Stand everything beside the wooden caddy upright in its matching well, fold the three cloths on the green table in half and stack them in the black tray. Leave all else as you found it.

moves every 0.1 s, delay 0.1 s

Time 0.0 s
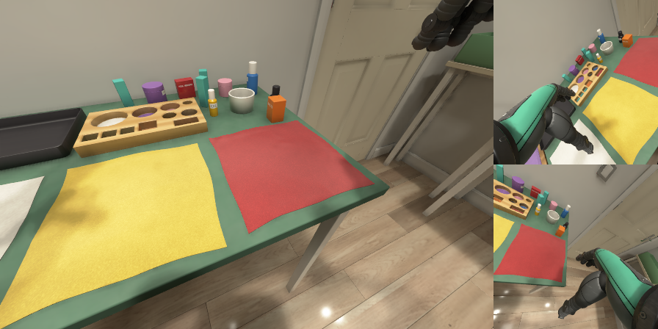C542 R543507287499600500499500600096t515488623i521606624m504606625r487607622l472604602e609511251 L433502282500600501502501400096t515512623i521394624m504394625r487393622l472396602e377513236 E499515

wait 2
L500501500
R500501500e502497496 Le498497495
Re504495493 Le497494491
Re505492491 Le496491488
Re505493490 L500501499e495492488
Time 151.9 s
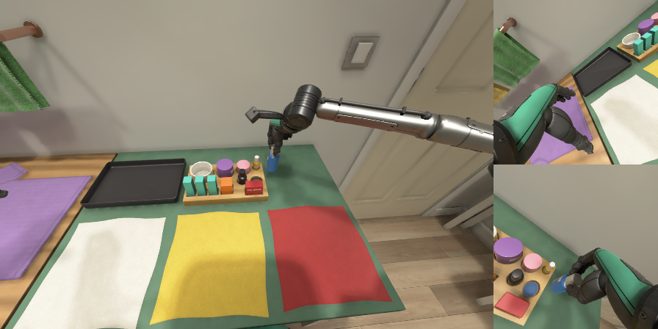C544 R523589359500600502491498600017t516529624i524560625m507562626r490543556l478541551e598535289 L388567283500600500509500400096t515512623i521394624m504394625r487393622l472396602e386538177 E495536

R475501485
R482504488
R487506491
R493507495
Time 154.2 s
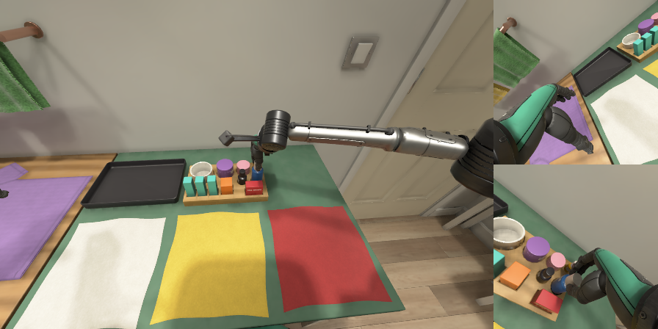C544 R512598352502600502491498600017t517529624i523561625m506562625r490543556l478541551e591539293 L388567283500600500509500400096t515512623i521394624m504394625r487393622l472396602e386538177 E495536

R500506499t501520494
R500505500
R500504500
R500502500
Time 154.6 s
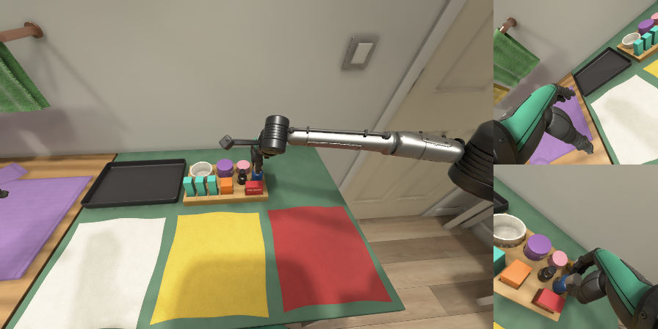C544 R512601351502600502491498600017t517529624i523561625m506562625r490543556l478541551e591540293 L388567283500600500509500400096t515512623i521394624m504394625r487393622l472396602e386538177 E495536

R500502500
hold
R500500500
hold
Rt500521494i499491497m500490496
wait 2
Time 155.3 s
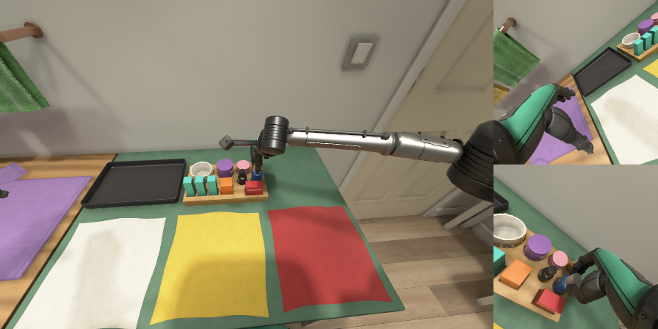C544 R511601352502600502491498600017t517529624i524561625m506562625r490543556l478541551e591540293 L388567283500600500509500400096t515512623i521394624m504394625r487393622l472396602e386538177 E495536

hold
Rt500516495i498493498m499491496
Rt500506499i499497500m500497499
Rt500499500i500501500m500501500
Rt500499500
Rt500498500i500502500m500502500
Rt500498500i500502500m500502500
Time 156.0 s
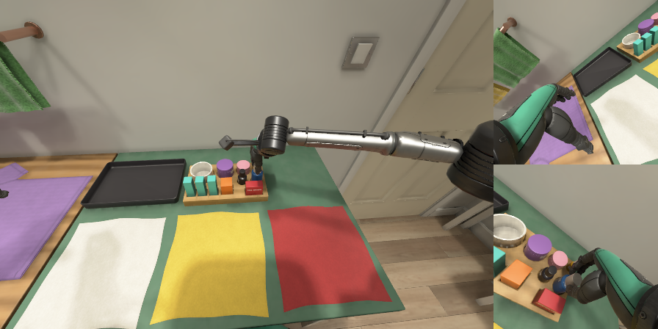C544 R511601352502600502491498600021t516527625i524562625m506564626r490543556l478541551e591540293 L388567283500600500509500400096t515512623i521394624m504394625r487393622l472396602e386538177 E495536

Rt500495500i500506500m500506500r500500501l500500501
Rt499491500i500511500m500510500r500499504l500500503
Rt499493500i500510500l500499503
Rr500498506l501498505
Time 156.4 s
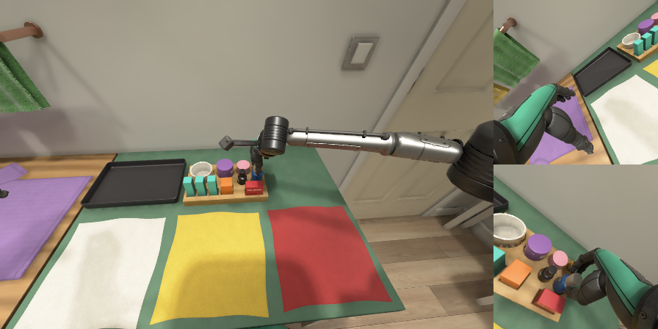C544 R511601352502600502491498600036t516520625i524571626m506572626r490542558l478541553e591540293 L388567283500600500509500400096t515512623i521394624m504394625r487393622l472396602e386538177 E495536

Rr500500504
Rr500501504l500500503
Rr500500502l500500502
Rr500500502
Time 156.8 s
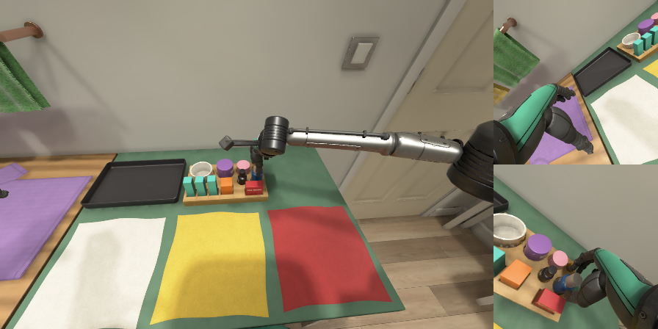C544 R511601352502600502491498600042t515518625i524574626m506575626r490542563l478540557e591540293 L388567283500600500509500400096t515512623i521394624m504394625r487393622l472396602e386538177 E495536

Rl501499502
Rt500501500r500499501
Rr500499501
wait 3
Li501500500r500507501l500501501
Li502500500m501500500r500533498l502518507
Lm502500500r502561474l505549500
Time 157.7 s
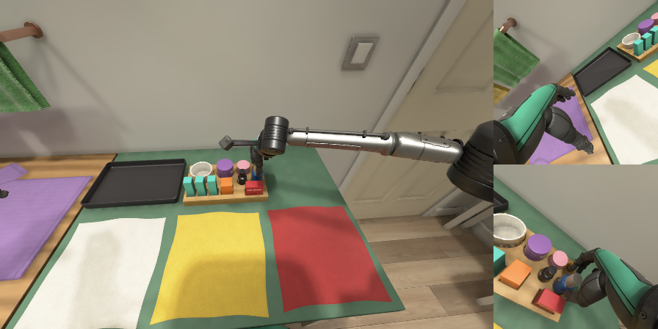C544 R511601352502600502491498600041t515519625i524574626m506575626r490540566l479539560e591540293 L388567283500600500509500400096t515512623i522394624m504394625r487398622l472397603e386538177 E495536

Li502500500r502555453l507562474
Lr504530452l505543454
Lr502507473
Lr500501492l501500480
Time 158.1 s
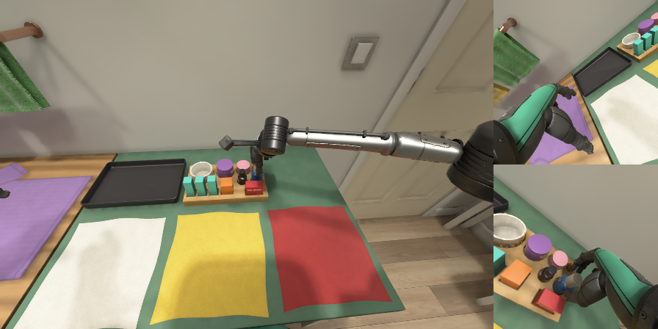C544 R511601352502600502491498600041t515519625i524574626m506575626r490540566l479539560e591540293 L388567283500600500509500400096t515512623i524395624m506394625r490459579l478461581e386538177 E495536

Lr500500495
R501499500 L501500500l501500496
R501498500 L502500501r500500498l500500498
R500496500 L505501504t500499500i500501500m500501500r500500498
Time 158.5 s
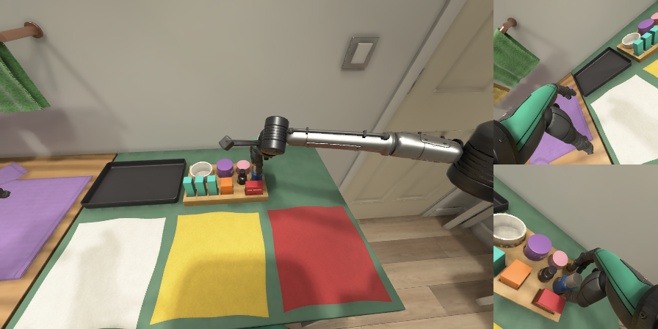C544 R512601352502600502491498600041t515519625i524574626m506575626r490540566l479539560e591540293 L388567283500600500509500400096t515512623i524395624m506394625r490460567l479461560e386538177 E495536

R500493500 L509502507500501500500
R500490500 L514504510i500502501
R500488500 L518505512500501500500t500498501m500502500
R500485499 L522507515500502500500t500496501i500504501m500504500
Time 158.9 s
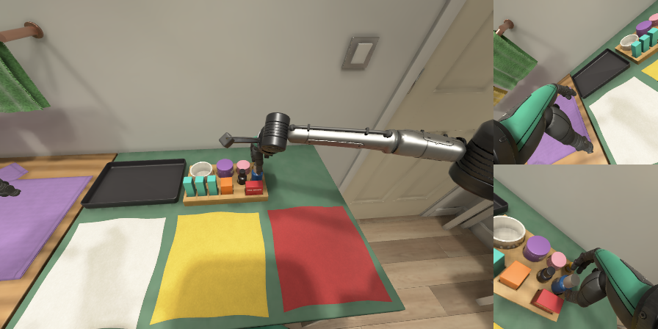C544 R512598352502600502491498600041t515519625i524574626m506575626r490540566l479539560e591539293 L391568285500600500508500400096t515511623i524396625m506395625r490460566l479461559e384537179 E495536

R500482499499500499500 L527508518t500492502i500504501m500502500
R500481498 L530509520500502500500t500496501i500501500m500501500
R501483493500499500500 L531509520501502500500t500498500i500501500m500501500
R503487488500498500500 L531510520501503500500t500491502i500504501m500505501r500499499l500500499
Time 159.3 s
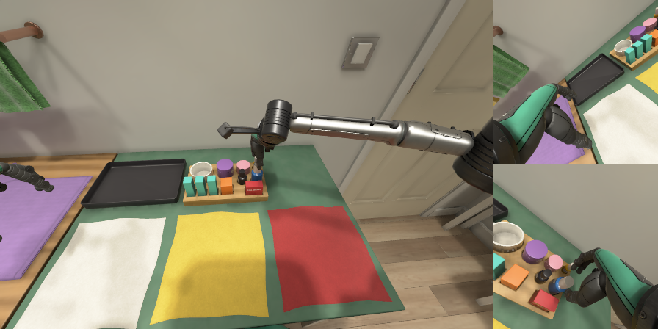C544 R512592351502600502491498600041t515519625i524575626m506575626r490540566l479539560e591537293 L401571292500600500506500400092t515505625i524400626m506397625r490460566l479461559e379535188 E495536

R504494483499497500500 L532510518t500500499i500501500m500502500r500499500l500500501
R505500481499497500500i499501500 L533511517500502500500t500498500i500503500m500505500
R505504480499497500500e511499493 L534511516500502500500t500501499i500502499r500500501l500500501
R505505480499497500500e511498493 L534512515500503500500t500497500m500505500
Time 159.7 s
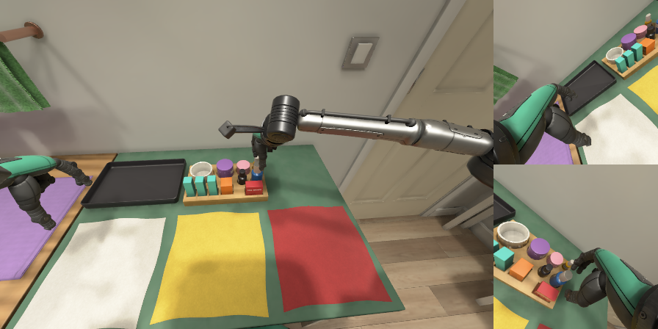C544 R513589345502600502487499599041t515519625i524575626m506575626r490540566l479539560e595536291 L414575300500600500503500400086t515502625i524402626m506401625r490459566l479461560e375533200 E495536

R504505480499497501500 L535512513i500503500m501505500
R504505480499497501500 L535514511500502500500t500497500i500504500m501505500
R505505480 L535514510501502500500t500497500i500505500m500505500
R505506480500497500500t500499500m500501500 L535514509501502500500t500493500i500504500m500505500
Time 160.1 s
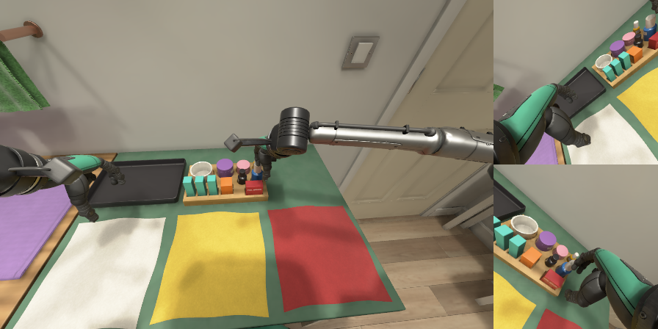C544 R515590337501600501483499599041t515519625i523575626m506575626r490540566l479539560e600536287 L428580305500600500500500400077t515499625i524406626m507407625r490460566l478461560e373533215 E495536

R505506480500497500500 L535514507500502500500t500498500i500504500m500505500
R505505480499497500500 L535515505500502499500t500494500i500504500m500505500e505501537
R504505481499497500500 L535516504500502499500t500498500i500504500m500505500e507503536
R504505481499497500500 L535515504501503500500t500493500i500504500m500505500e509502537
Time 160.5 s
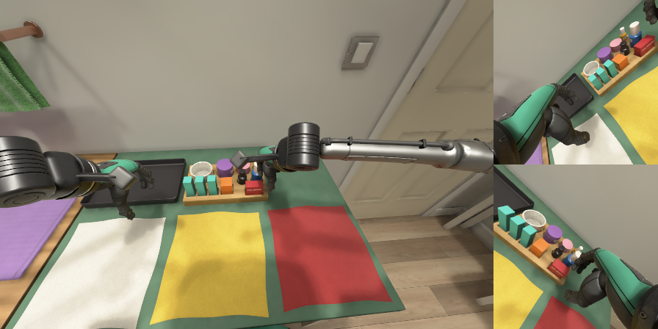C544 R517593328501600501479500598042t515518625i523575626m506576626r490540566l479539560e604537283 L443587309500600500497500400065t515493625i524412626m506414625r490460566l478461560e374535234 E495536

R504505481499497500500 L535516503t500498500i500504500m500505500e512507538
R505505481499497500500 L532514504501502500500t500494500i500504500m500505500e513507535
R504504484 L529513503t500498500i500505500m500504500
R503504486500498500500 L524511502500502500500t500498500i500505500m500504500
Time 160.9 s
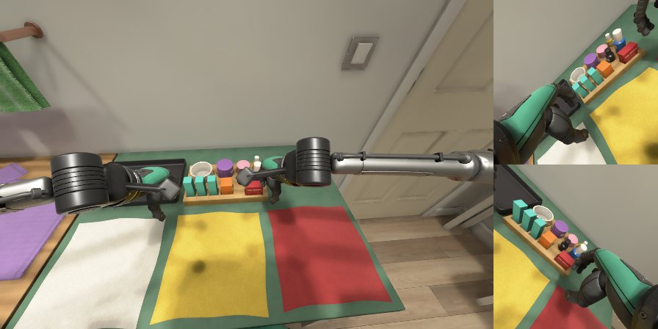C544 R518595322501600500476500597043t515518625i523575626m506576626r490540566l479539560e607538281 L455592310500600500494500400056t515489625i524417626m506420626r490460566l478461560e378537245 E495536

R502503489 L519508501t500497500i500505500
R501502491499499500500 L514506501i500504500
R501501495 L509504501t500496500
R501500497 L505502501t500496499i500503499m500503499r500500499l501500499
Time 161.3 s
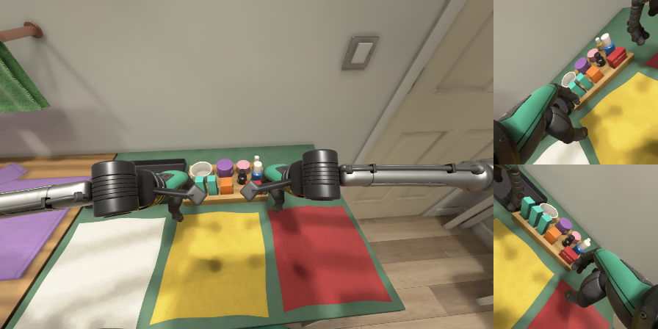C544 R519596317501600500474501597043t515518625i523575626m506576626r490540566l479539560e609539279 L463596311500600500492500400047t515485625i524423626m506424625r490460566l478461560e382539254 E495536

Lt500499500i500501500m500500499r500500499
L501500500t500499500m500499500r500501500
Lm500499501r500500501
Li500499500
hold
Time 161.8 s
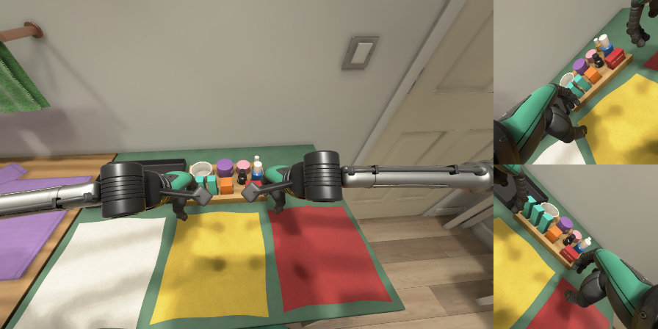C544 R519597316501600499474501597043t515518625i523575626m506576626r490540566l479539560e609539279 L465597311500600500492500400043t515482625i524424626m506424626r490460566l479461559e383540255 E495536

B499505500
B498515500
B496527500
B494538500
B492546500
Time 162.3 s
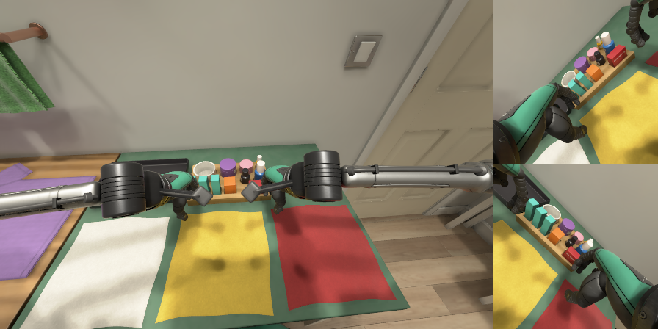C544 R515597319500600499474501597043t515518625i523575626m506576626r490540566l479539560e604539281 L460597314499600500492500400044t515482625i524424625m506424626r490460567l479461559e378540258 E495536

B491552499
B491553499
B491552499
B492547500
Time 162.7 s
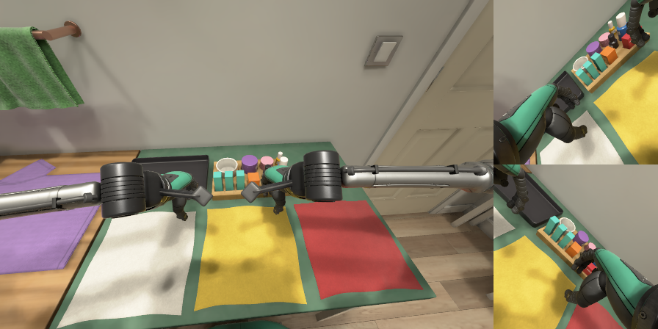C544 R516597315501600499474501597043t515518625i523575626m506576626r490540566l479539560e606539277 L461597311500600500492500400044t515482625i524424625m506424626r490460567l479461559e380540255 E495536

B493540500
B495531500
R502500500500499501500 B497519500
hold
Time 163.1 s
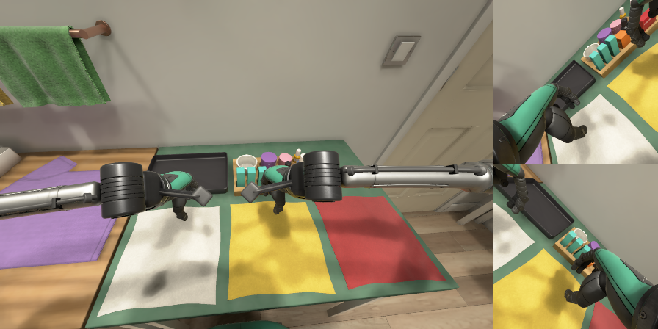C544 R516595313501600499474501597043t515518625i523575626m506576626r490540566l479539560e606537275 L461596308500600500492500400044t515482625i524424625m506424626r490460567l479461559e380538252 E495536

B500502500
hold
B499503500
B499503500
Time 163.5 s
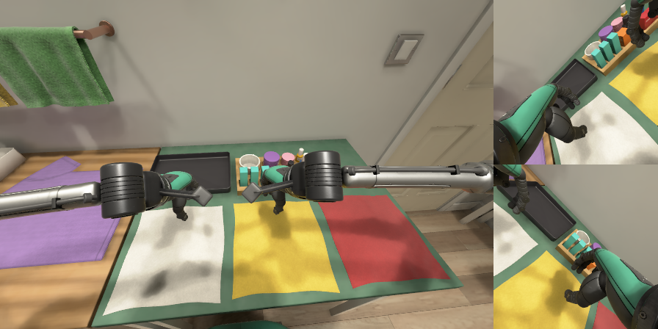C544 R520598318500600499473501596043t515518625i523575626m506576626r490540566l479539560e609540280 L465598313500600500492500400044t515482625i524424625m506424626r490460567l479461559e383541257 E495536

B499505500
R500500500 B500505500
B499506500
B499507500
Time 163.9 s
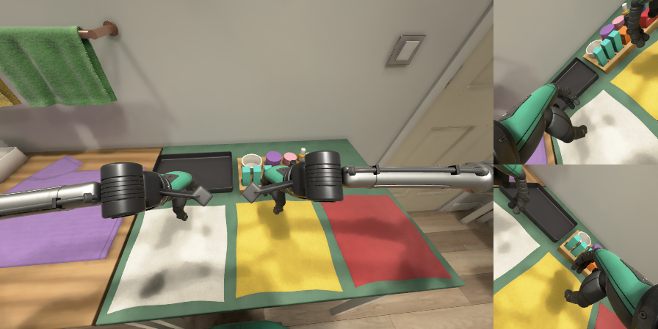C544 R520598318500600499473501596043t515518625i523575626m506576626r490540566l479539560e610540280 L465598313500600500492500400044t515482625i524424625m506424626r490460567l479461559e384541258 E495536

B498508500
B499509500
B498509500
B498510500
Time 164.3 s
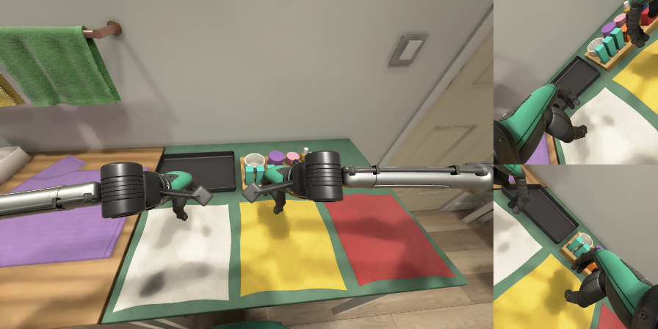C544 R516596322500600499473501596043t515518625i523575626m506576626r490540566l479539560e607538284 L462596317500600500492500400044t515482625i524424625m506424626r490460567l479461559e380539262 E495536

B498510500
B499511500
B498511500
B498512500
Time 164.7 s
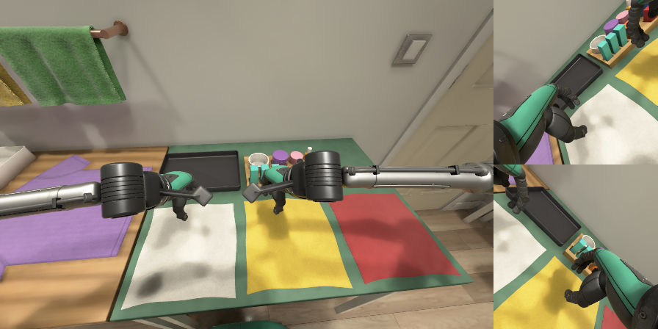C543 R518599321500600499473501596043t515518625i523575626m506576626r490540566l479539560e608541283 L464599316500600500492500400044t515482625i524424625m506424626r490460567l479461559e382542261 E495536

B498512500
B498512500
B498511500
B498511500
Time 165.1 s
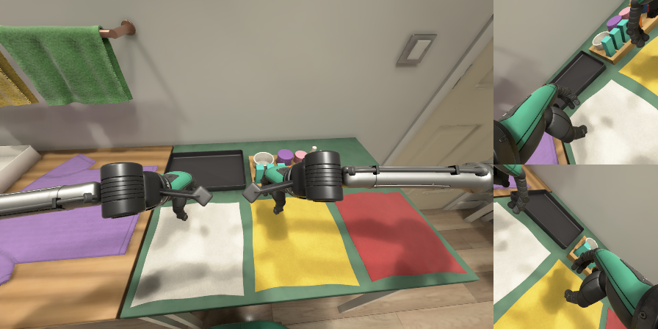C544 R519598318500600499475501597043t515518625i523575626m506576626r490540566l479539560e608540279 L464598314500600500491500400044t515482625i524424625m506424626r490460567l479461559e382541260 E495536

B498511500
B498511500
B499511500
B499510500
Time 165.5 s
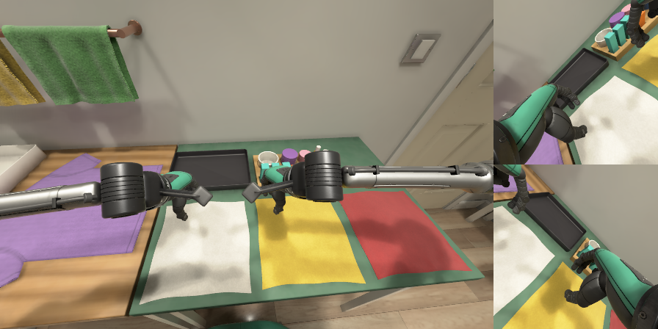C544 R519598319500600499473501596043t515518625i523575626m506576626r490540566l479539560e609540282 L464598315500600500492500400044t515482625i524424625m506424626r490460567l479461559e383541259 E495536

B498510500
B498509499
B499509499
B499507500
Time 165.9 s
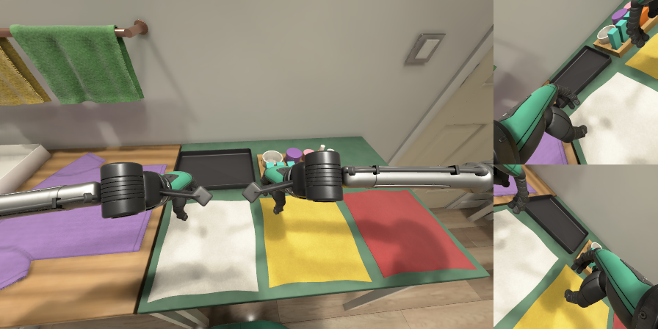C545 R518599317500600499474501597043t515518625i523575626m506576626r490540566l479539560e608541278 L463599312500600500491500400044t515482625i524424625m506424626r490460567l479461559e381542257 E495536

B499507501
B499506500
B499505500
B499504500
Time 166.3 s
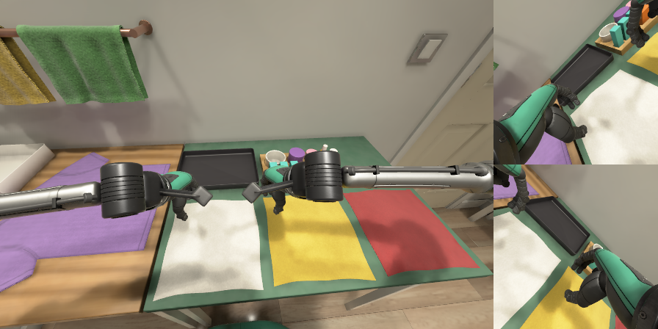C544 R522597319500600499473501596043t515518625i523575626m506576626r490540566l479539560e612539281 L467597314500600500492500400044t515482625i524424625m506424626r490460567l479461559e385540258 E495536

hold
B500502500
hold
hold
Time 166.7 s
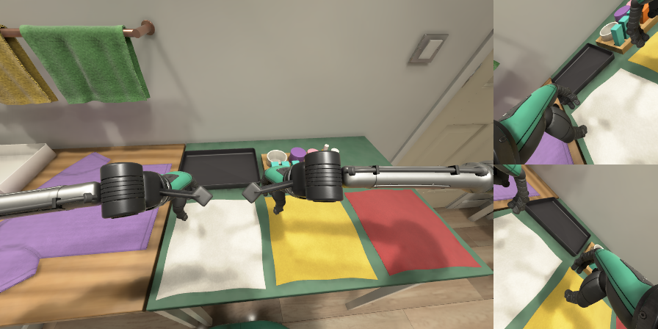C544 R522597319500600499473501596043t515518625i523575626m506576626r490540566l479539560e612539281 L467597314500600500492500400044t515482625i524424625m506424626r490460567l479461559e386540259 E495536

hold
hold
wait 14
R499501499 L499501499
R498502498 L498502498
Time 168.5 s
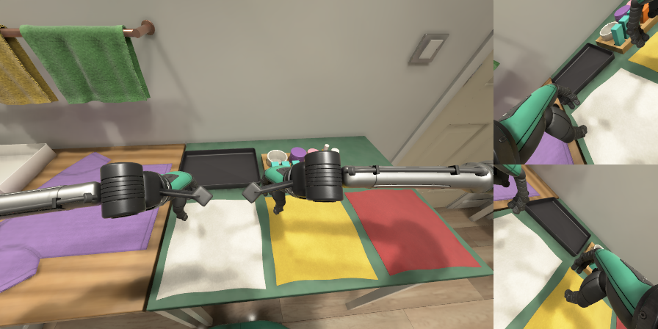C544 R522597319500600499473501596043t515518625i523575626m506576626r490540566l479539560e612539281 L467597314500600500492500400044t515482625i524424625m506424626r490460567l479461559e385540258 E495536

R497504496 L497504496
R495507494 L495506494
R493510491 L493510491
R491512490 L491512489
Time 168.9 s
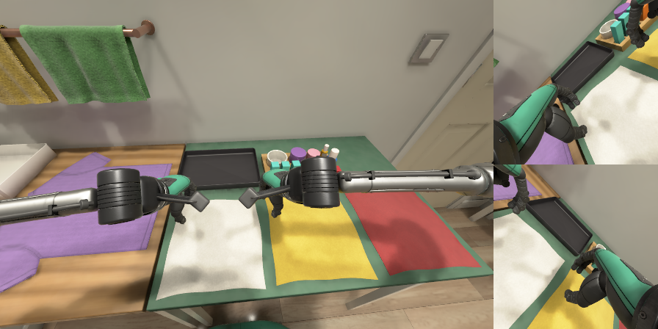C544 R520599317500600499473501596043t515518625i523575626m506576626r490540566l479539560e611540282 L466599312500600500492500400044t515482625i524424625m506424626r490460567l479461559e385541257 E495536

R490514488 L490514487
R489516487 L489515487
R489516487501500501500 L488517486
R489517487 L488517486
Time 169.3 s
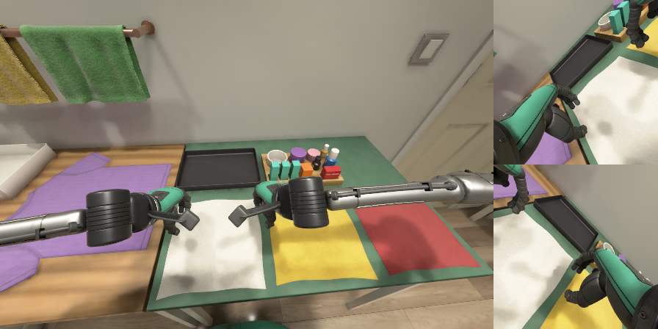C544 R516606312500600499473501596043t515518625i523575626m506576626r490540566l479539560e607545285 L461606307500600500492500400044t515482625i524424625m506424626r490460567l479461559e381543249 E495536

R490518488 L489518487
R491519490 L491519489
R493520492e490509506 L493519491
R495518495 L495518494
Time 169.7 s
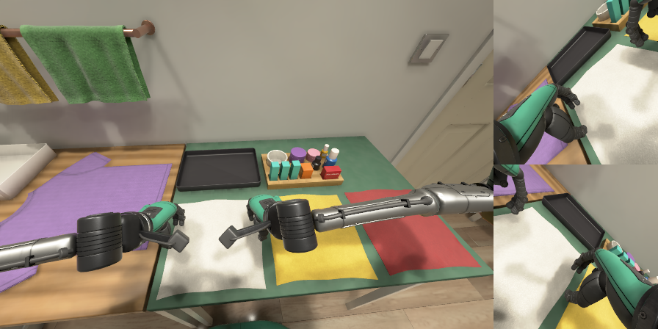C544 R512613308500600500473500596043t515518625i523575626m506576626r490540566l479539560e604549287 L458613303500600500492500400044t515482625i524424625m506424626r490460567l479461559e380544244 E495536

R498515497 L497516496
R499512498 L499512499
R500509499 L500508499
R500505500 L500505500
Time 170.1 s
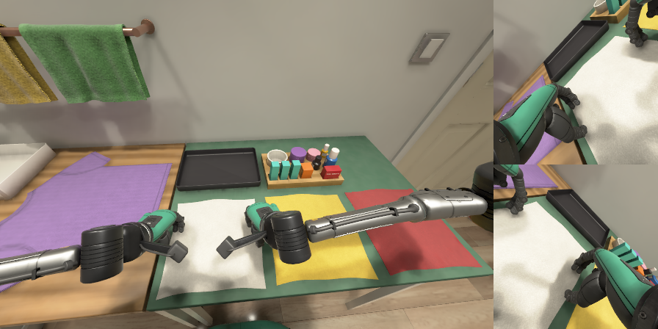C544 R511618307500600500473500596043t515518625i523575626m506576626r490540566l479539560e602551288 L457618302500600500492500400044t515482625i524424625m506424626r490460567l479461559e379546243 E495536

R500502500
hold
R500500500
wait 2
R500500500 L500501500
R500502500 L500502500
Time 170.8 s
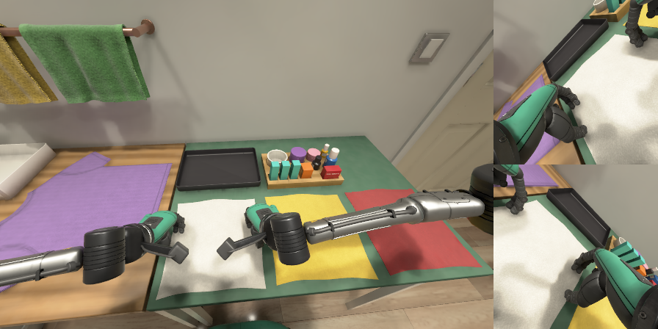C544 R511619307500600500473500596043t515518625i523575626m506576626r490540566l479539560e601552288 L457619302500600500492500400044t515482625i524424625m506424626r490460567l479461559e379546243 E495536

R500503500 L500503500
R500503500 L500502500
R500503500 L500502500
R500503500 L500503499
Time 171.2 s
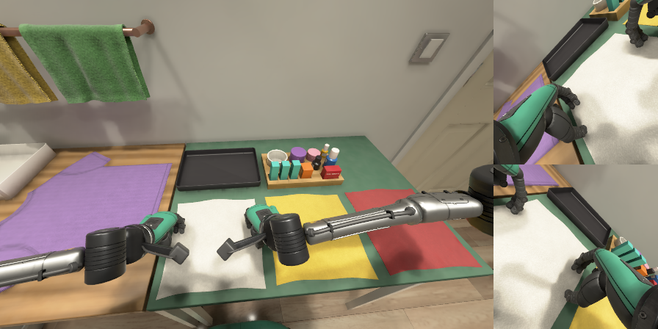C544 R511620307500600500473500596043t515518625i523575626m506576626r490540566l479539560e601553288 L457620302500600500492500400044t515482625i524424625m506424626r490460567l479461559e380547243 E495536

R500503500 L500503499m500499500
R500503500 L500503499m500499500
R500503500
R500504500m500501500
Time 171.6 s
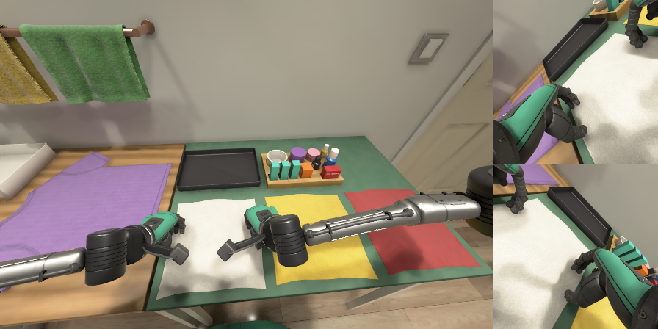C544 R511621307500600500473500596043t515517625i523575626m506576625r490540566l479539560e601553288 L457620302500600500492500400044t515482625i524423625m506424625r490460567l479461559e380547244 E495536

R500503500 Lt500501499i500501500
Rm500501500 L500502500
hold
Rt500500499i501501500
hold
Lt500500501
Rm500501500
Rt500501500
hold
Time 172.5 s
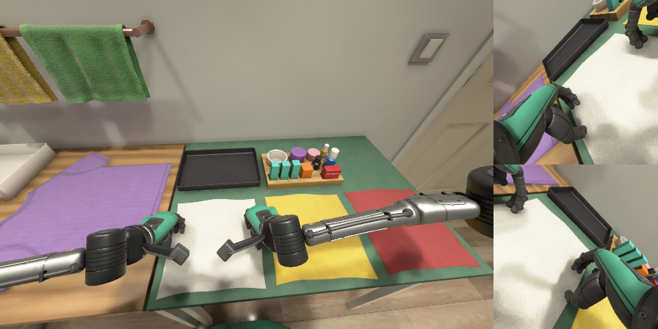C544 R511621307500600500473500596043t515517624i524575625m506576625r490540566l479539560e601554288 L457620302500600501492501400044t515482624i524424625m506424625r490460567l479461559e380547244 E495536

Ri501502500m500502501 L500503500
R500503500t500501501
Rt500503501i500499500m500499501 Lt500498500i500503500m500501500
Rt501505500i500497500m500498500 Lt501493499m500503500r500500499
Rt501514498i499492499m500493499r500500498l500501498 Lt501485498i500507499m500506499r500500497l500500498
Rt502523495i499489498m500489497r500500497l501500497 Lt501480496i499510498m500509498
Rt502525494i499489498m500488497l501500497 Lt501482496i499512498m500510498r500500497l501500497
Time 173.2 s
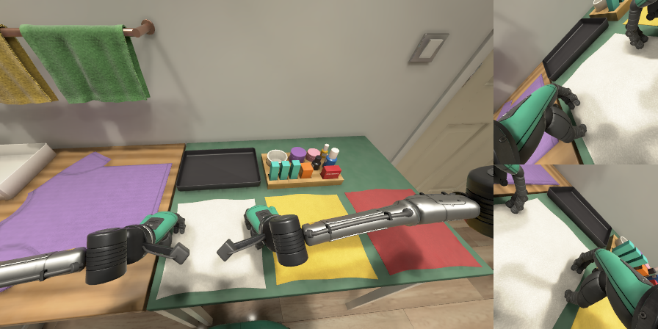C544 R511621307500600500473500596041t515518624i524573625m506575625r490540565l479539559e601554288 L457620302500600501492501400037t515477624i524425625m506426625r490460566l479461559e380547244 E495536

Rt502521494i499491498m500491497r500500497l501501497 Lm500507498r500500497
Rt501507499i500495500m500495500r500500497l501500497 L500503498t499511503i501498501m500497502r500500502l500500503
R501502498t499497502i500497500m500499501l500500498 L500503498t499515504i501499501m500495502r500500502l500500503
R501502498t499493504i500499501m500501502r500501497l500500498
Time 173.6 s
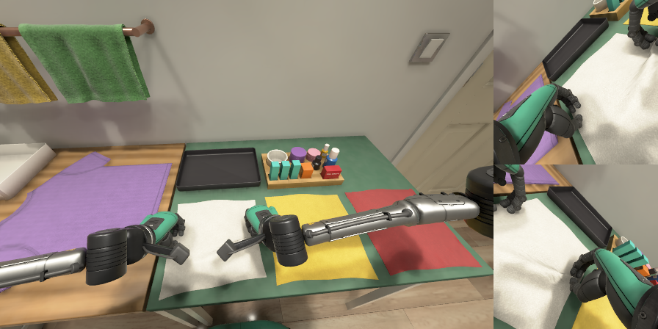C544 R511622307500600500473500596005t517542619i523563623m506562622r490540561l479540555e601554288 L457620302500600501492501400015t516463621i523432624m506435623r490460563l479461557e380547243 E495536

R501503498t499493503l500500498 Lt500507501r500500501l500500501
R501504499t499495502r500501498l500501498 Lt500508501i501499501m500498501
Rt500496501m500500501r500501499l500501499 L500503499
Rr500501501l500501501 Lt499503501i500501501m500501501
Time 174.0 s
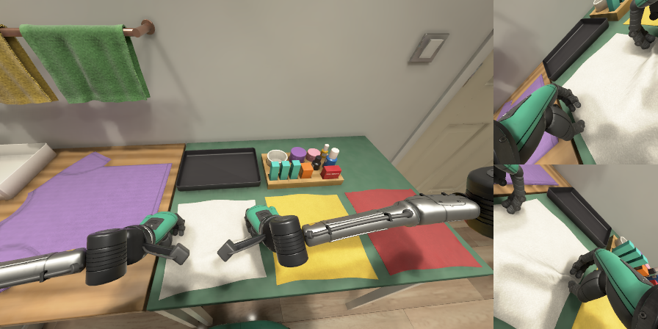C544 R511622308499600501473499596011t516536622i523563624m506563624r490541558l479540553e601554288 L457620302500600501492501400027t515473624i524431625m506431625r490460565l479461559e380547244 E495536

R501504498t499495501i500501500m500501501r500500502l501500502 Lt500496500i500502500m500502500
Rt499492502i501503501m500504501l501498503 Lt501487497i499506498m500505498r500499498l500500498
Rt499491502i501504501m500505501r500497504l500499504 Lt501482495i499508497m500508497r500500497l501500497
Rt499490502i501505501r500497504 L500503499t501488497i499507498m500505498
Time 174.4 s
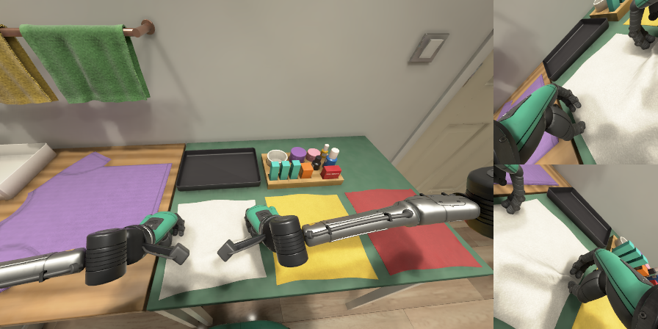C544 R511622308499600501473499596013t516535623i523563624m506563624r490541560l479539555e601554288 L457620302500600501492501400020t516468623i523432625m506434624r490460564l479461559e380547244 E495536

Rt499489502m500505501l500500503 Lt499510503i501500501m500497502r500500502l500500502
R501503499t499491502i501503501m500502502r500500502 Lt499512504i501496501m500496502
Rt499490502l500500502 L500503499t499505502i500499500m500499501l500500502
Rt500498501i500502501m500501501r500502502 L500504499t499503501i500502501m500500501
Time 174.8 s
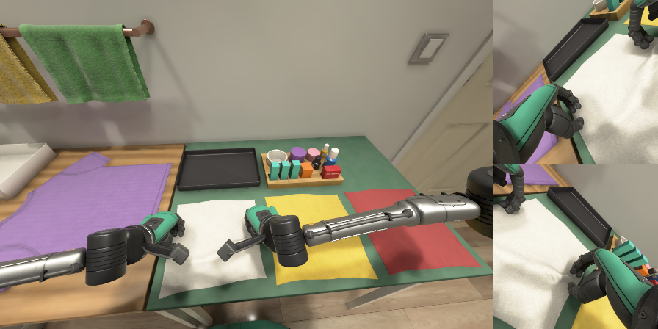C544 R511622307500600501473499596018t515532623i524565625m506566624r490539564l479539558e601554288 L457620302500600501492501400019t516468624i524433625m506435625r491460565l479461559e380547243 E495536

Rt500505499i499498499m500498499r500502499l500500499 Lt499504501
Rt501510498i499496499m500497499r500500497l501500497 L500503499t500502501i501500501m500501501
Rt502517495i499492498m500493497r500500497 Li500501500
Rt502521493i499491498m500491497r500500497l501501497 Lt501491498i500505499m500504499r500500499l500500499
